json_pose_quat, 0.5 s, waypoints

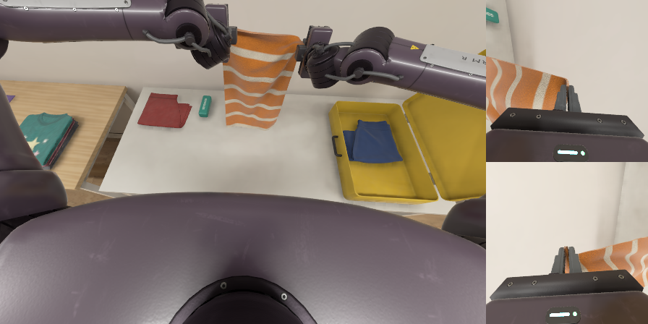R 661 -165 533, 95 -1 -32, -32 0 -95, 7. L 661 86 571, 95 -1 -32, 32 0 95, 3. Base. Head 3 66. Camera 117 2 845, 40 2 -91, 5 -100 0
{"right": {"position": [0.661, -0.165, 0.533], "rotation": [0.412, -0.572, 0.576, -0.414], "gripper": 0.007}, "left": {"position": [0.661, 0.086, 0.571], "rotation": [0.413, 0.577, 0.573, 0.411], "gripper": 0.003}, "base": [0.000, 0.000, 0.000], "head": [0.052, 1.150]}

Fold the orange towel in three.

{"right": {"position": [0.663, -0.165, 0.537], "rotation": [0.417, -0.571, 0.572, -0.415]}, "left": {"position": [0.664, 0.086, 0.574], "rotation": [0.417, 0.573, 0.570, 0.416], "gripper": 0.000}}
